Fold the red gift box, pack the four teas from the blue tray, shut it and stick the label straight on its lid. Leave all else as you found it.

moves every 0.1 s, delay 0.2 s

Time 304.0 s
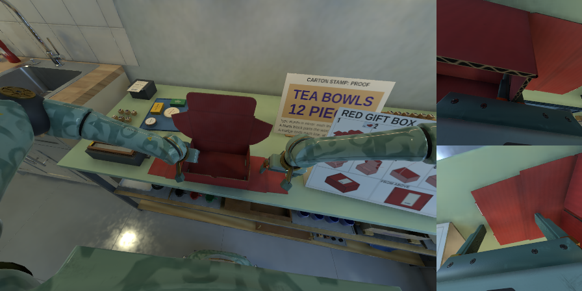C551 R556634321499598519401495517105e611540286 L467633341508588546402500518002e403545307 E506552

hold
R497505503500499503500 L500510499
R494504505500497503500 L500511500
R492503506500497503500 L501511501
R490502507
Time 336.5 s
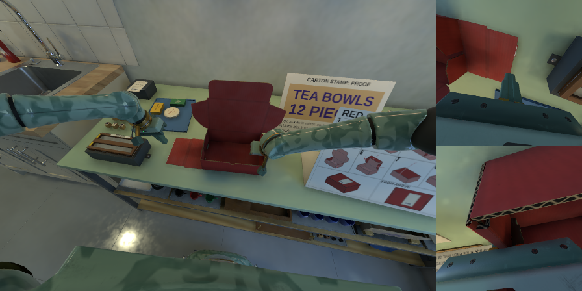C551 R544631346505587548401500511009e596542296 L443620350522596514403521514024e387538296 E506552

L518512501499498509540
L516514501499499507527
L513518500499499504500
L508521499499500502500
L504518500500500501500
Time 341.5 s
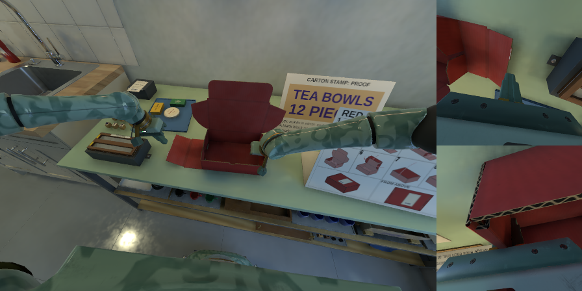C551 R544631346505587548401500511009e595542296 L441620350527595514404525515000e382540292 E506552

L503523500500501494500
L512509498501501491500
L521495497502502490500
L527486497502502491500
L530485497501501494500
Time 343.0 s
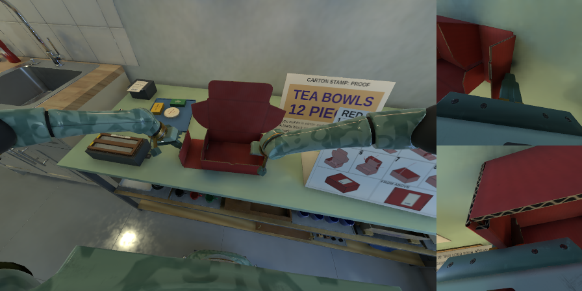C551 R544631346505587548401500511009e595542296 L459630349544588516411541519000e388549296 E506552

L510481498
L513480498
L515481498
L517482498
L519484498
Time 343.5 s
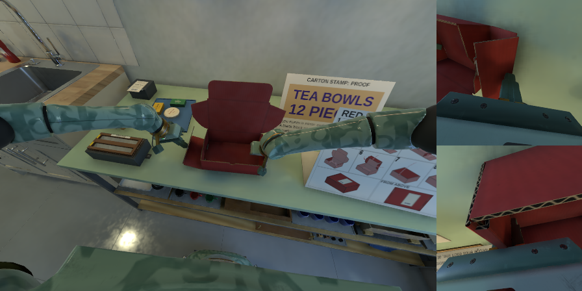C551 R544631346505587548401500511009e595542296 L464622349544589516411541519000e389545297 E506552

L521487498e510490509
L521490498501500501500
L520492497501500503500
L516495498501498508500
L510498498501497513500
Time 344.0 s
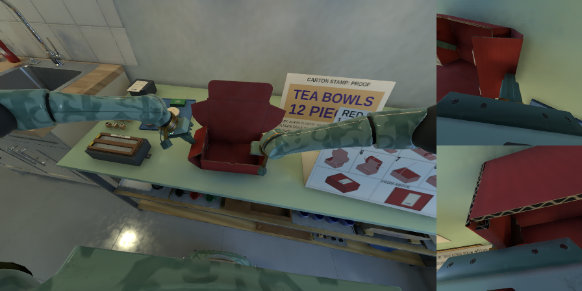C551 R544631346505587548401500511009e595542296 L472615348543589517410540519000e392540301 E506552

L505500499501498512500
L502502500500499507515
L502504500499500500500
L505505500499501495521
L508506500499501494500
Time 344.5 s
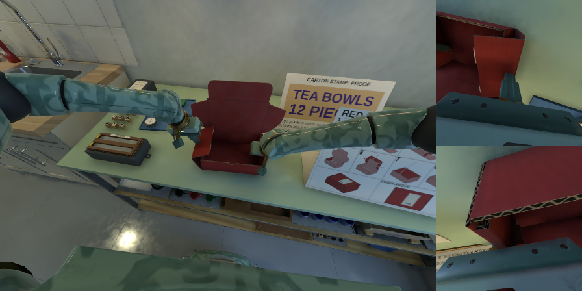C551 R544631346505587548401500511009e595542296 L476614347529594519405526516000e401535306 E506552

L510507500499501497525
L514509500500499503500
L517511500502498509512
L519515501505497513500
L519519503507496514523
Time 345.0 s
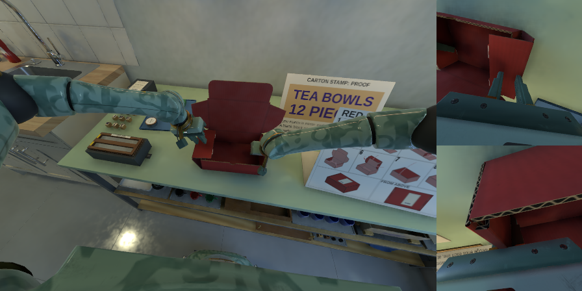C551 R544631346505587548401500511009e596542297 L481614347530594519405527516037e403536307 E506552

L517526506508496511500
L513532509510497507490
R500502503500500500500 L500502503499500499500
L500501503497501497505
hold
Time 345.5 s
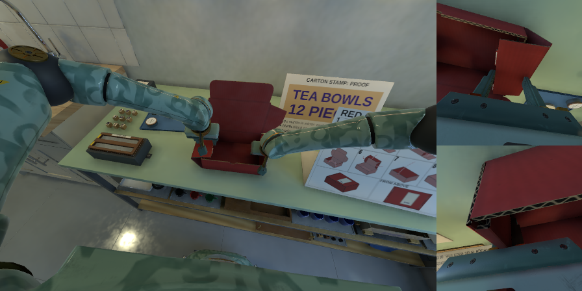C551 R545631347506587548401500512009e595542297 L485616349504595531401501512057e421531315 E506552

R500502501501500500500 L501501502
hold
L500500499500500498489
R500503499 L500499501499501494500
R500504499 L498497502497504487493
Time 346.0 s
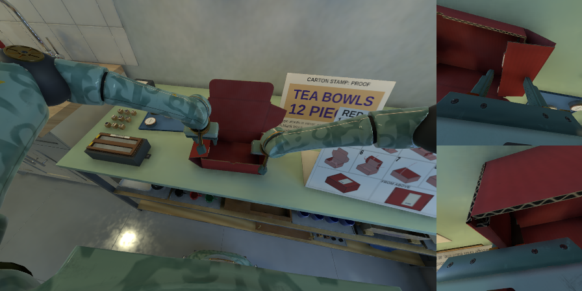C551 R544631346506588547401500512009e596542296 L485616348507595529401503512062e419531313 E506552

R500505500 L497497502495505483500
R500506500 L496496502495505482504
L495498502497504485500
L492500503498503490485
L491502502499502493500
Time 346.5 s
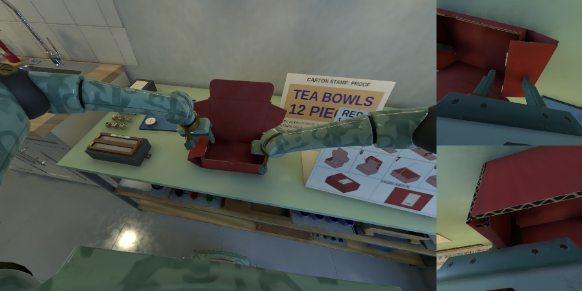C551 R545631347506588547401500512009e596542296 L483614349533592522406529519058e405537308 E506552

L491503502499501495471
L493503501500500498500
L494503501500499503500
L494503500501499507500
L494503501501498509509
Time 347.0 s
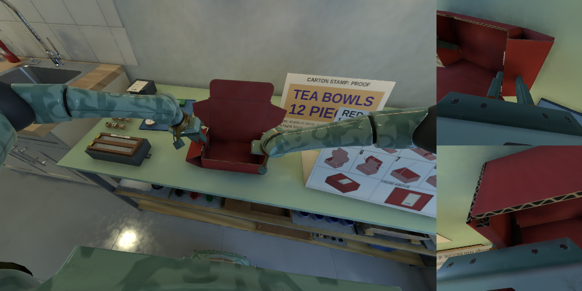C551 R545631347506588547401500512009e596542296 L479615349539590521408535520027e399540305 E506552

L493503502501498508500
L491503502500498506519
L490502502500499504500
L490502502500499502516
L494504502499501496500
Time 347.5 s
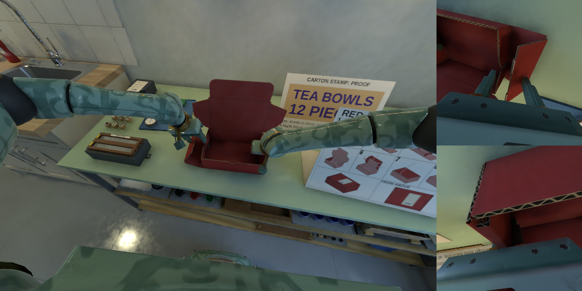C551 R545631347506588547401500512009e596542296 L475616350526594522404523517055e401537306 E506552

L499506502497503488500
L502506502497504484500
L503505501497504483500
L507502500498503488500
L513499499499502494494
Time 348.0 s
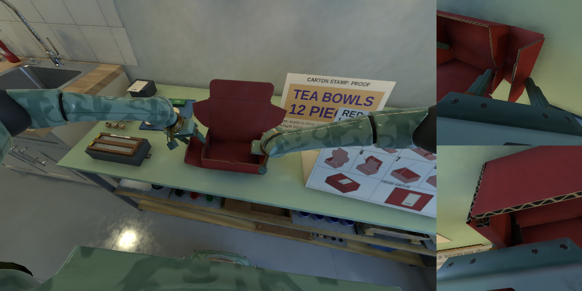C551 R545631346506588547401500512009e596542296 L474618350544588517411541520072e395543302 E506552

L517496498e509497506
L518497498500500499492
L519498498501499501500
L520501497501499504496
L522503497501499505500
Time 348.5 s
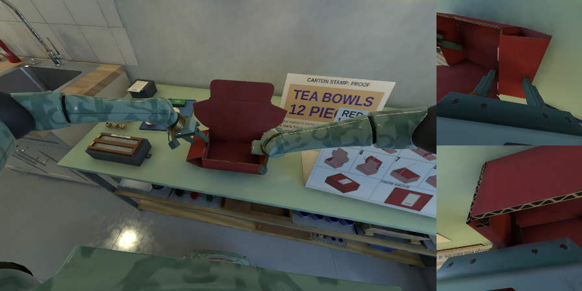C551 R545632347506588547401500512009e596542296 L479617350548586517413544521059e397543303 E506552

L522505496501498506500
L518507496500499503500
hold
hold
hold
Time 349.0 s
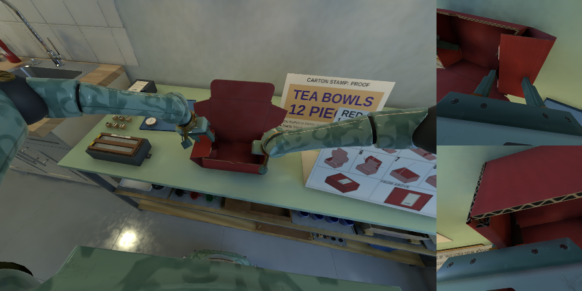C551 R545632347506588547401500512009e596542296 L485615350536591522407532520056e405538309 E506552

L505505498
L502501498498501494500
L498499498
L495499498499501495494
L493501499
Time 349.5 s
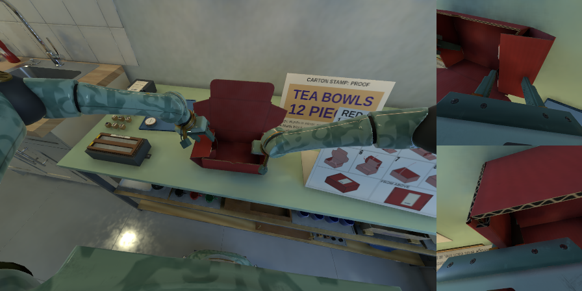C551 R545631347506588547401500512009e596542296 L484614350539590520409535521055e403538307 E506552

L491504499499500498484
L490505500
L491505500500500501484
L493504501500499504500
L494504502501497507505
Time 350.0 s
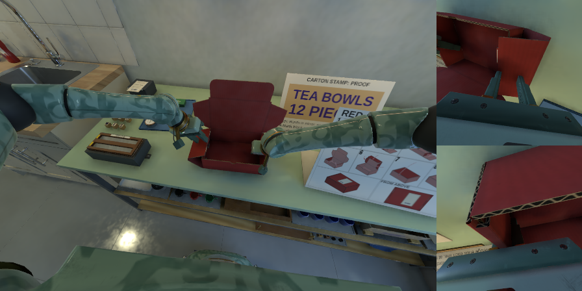C551 R545631347506588547401500512009e596542296 L480615349541589520410537521017e399540305 E506552

L493504502501497508500
L491504502501498506517
L488504502500499504500
L487504503500499504522
L487504503
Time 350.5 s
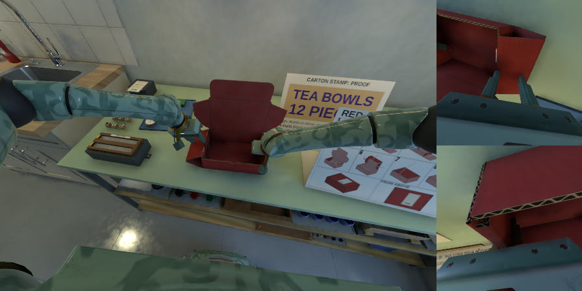C551 R545631347506588547401500512009e596542296 L476617350531592522406528518039e400538306 E506552

L489504503500500500521e495498497
L494505502498502494500e490505494
L500505502497504487500e486514491
L503507502497505483500
L503506502497504483500
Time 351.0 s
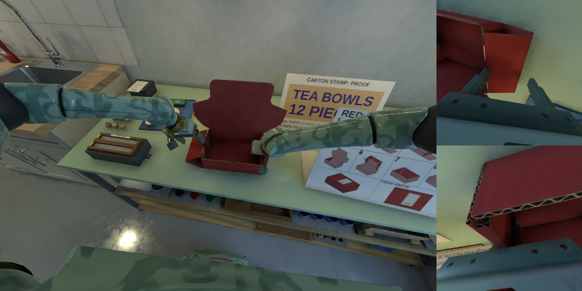C551 R545631347506588547401500512009e596542296 L471619351534592520407531519083e397538304 E506552

L502504502498502489500
hold
hold
hold
L500502500499502495500
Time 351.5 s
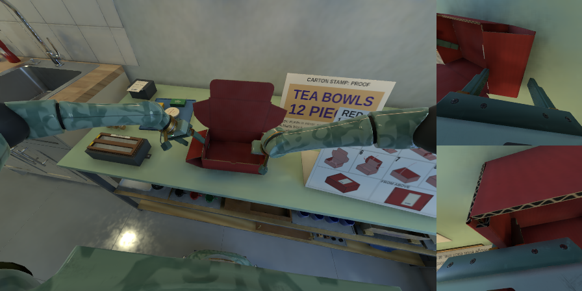C551 R545631347506588547401500512009e596542296 L472621351552584515416549522083e392546300 E506552

L501504500499503489500
L500505500498503487500
L501503500498503488500
L503500500499502492500
L505499499500501495492
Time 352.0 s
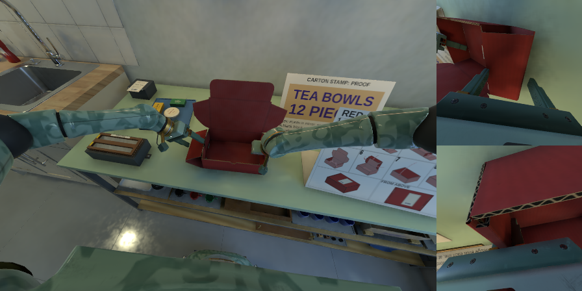C551 R545631347506588547401500512009e596542296 L473622351566575511426562524083e390554297 E506552

L507497498500500497500
L507497499500500498493
L507496499
L508496499500500501495
L509496498500499503500
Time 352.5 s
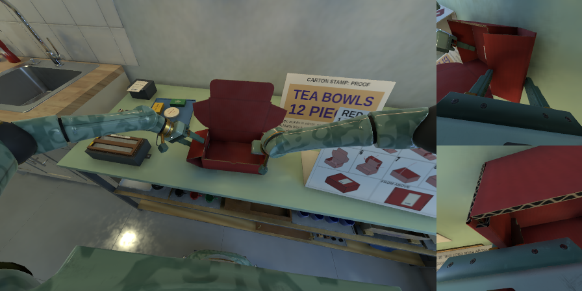C551 R545631347506588547401500512009e596542296 L476620350570571510429566525068e390555296 E506552

L510496498500499504496
L511497498500499506500
L511497498501498508496e511481512
L512497498501498510500e514477514
L512497498501497511500
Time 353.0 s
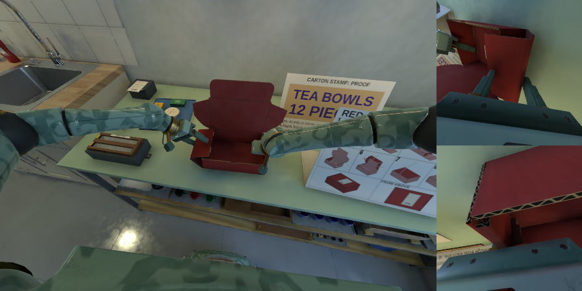C551 R545631347506588547401500512009e596542296 L481618349563577512423559523055e394549301 E506552

L512498497501497512500
L511498498502497512500
L508499498
hold
hold
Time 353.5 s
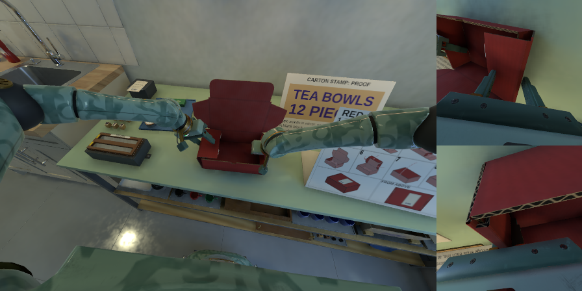C551 R545631347505588547401500511009e596542296 L486617348547586517412544521055e402539307 E506552

hold
L503503501502498508500
R499506499 L505505501504496515500
L506507502505495518500
L505509503506494517500
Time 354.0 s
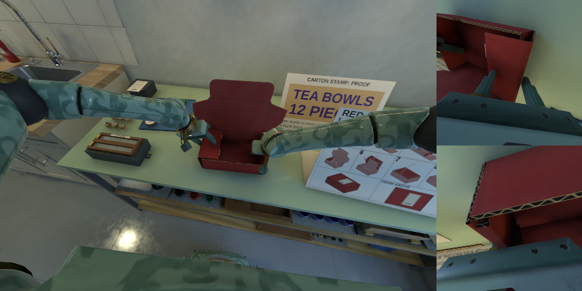C551 R545631347505588547401500511009e596542296 L487618348541589519409537520055e405538308 E506552

L503511504508494517500
L501513504509494515497e535492508
L498515507511495511500e528501506
L496517510513497507481
L493516511512498503500
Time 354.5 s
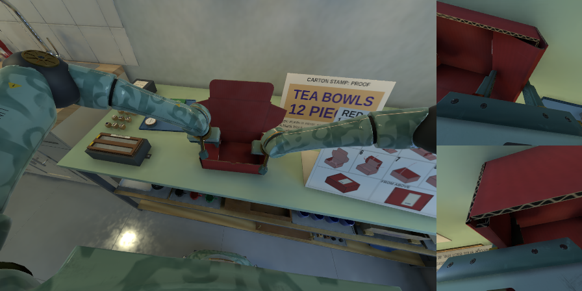C551 R545631347505588547401500511009e596542296 L488623350512593534401508513053e422533314 E506552

L494511510509499500481e495516499
L493507507506500499500
L496505504504500499491
hold
L498505503
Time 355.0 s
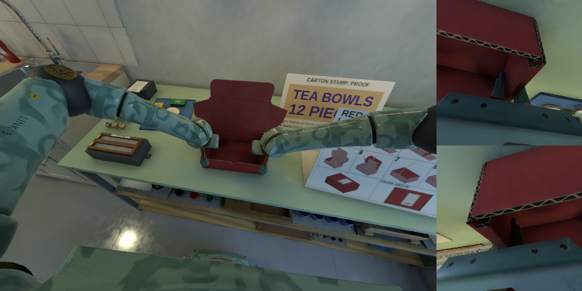C551 R545632347506588547401500512009e596542296 L485628354507587549401502511015e424538315 E506552

R498505499 L499508503500500500497
R499504499 L498510502
R500503499 L498513502
R500502499 L498514501
R500501499 L498514500
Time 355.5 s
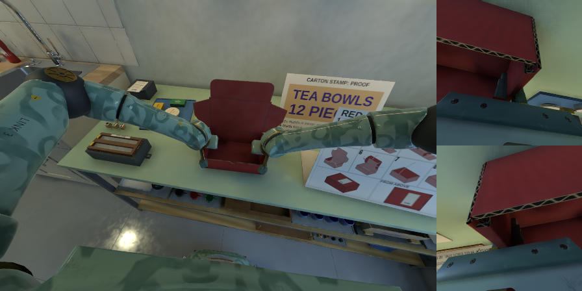C551 R545632347506588547401500512009e596542296 L484629354507586551401502512010e423540315 E506552

L498513499
L498513499
L498513498
L498515498
L498516498e496515498
